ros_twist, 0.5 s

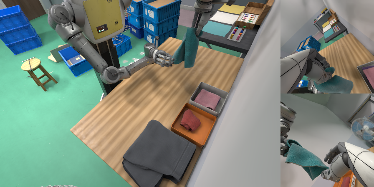R 545 147 1074, 95 33 1, 31 -89 33, 31, tips 15 27 134, 25 74 136, 7 74 136, -11 75 132. L 611 223 1230, -2 -16 -99, 48 -87 13, 4, tips 17 -42 134, 24 -60 134, 6 -64 136, -11 -59 132. Base. Camera 955 -396 1601, -51 36 -78, 64 76 -7

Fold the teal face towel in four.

right_twist: {linear: {x: 0.008, y: 0.001, z: 0.000}, angular: {x: 0.00, y: 0.00, z: 0.00}}
right_gripper: {position: 0.031}
right_thumb: {thumb_x: 0.000, thumb_y: 0.000, thumb_z: 0.000}
right_index: {index_x: 0.000, index_y: 0.000, index_z: 0.000}
right_middle: {middle_x: 0.000, middle_y: 0.000, middle_z: 0.000}
right_ring: {ring_x: 0.000, ring_y: 0.000, ring_z: 0.000}
left_twist: {linear: {x: 0.000, y: 0.000, z: 0.000}, angular: {x: 0.00, y: 0.00, z: 0.00}}
left_gripper: {position: 0.000}
left_thumb: {thumb_x: 0.000, thumb_y: 0.000, thumb_z: 0.000}
left_index: {index_x: 0.000, index_y: 0.000, index_z: 0.000}
left_middle: {middle_x: 0.000, middle_y: 0.000, middle_z: 0.000}
left_ring: {ring_x: 0.000, ring_y: 0.000, ring_z: 0.000}
cmd_vel: {linear: {x: 0.000, y: 0.000}, angular: {z: 0.000}}
